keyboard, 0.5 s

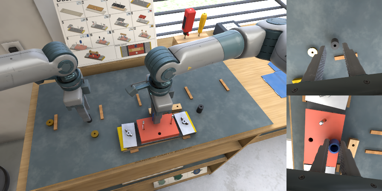R 45 555 326, 0 100 0, -23 0 97, 24. L -214 553 343, 0 100 0, -23 0 97, 39. Base. Camera 632, 0 79 61, 100 0 0

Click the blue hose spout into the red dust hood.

R> f3 x10
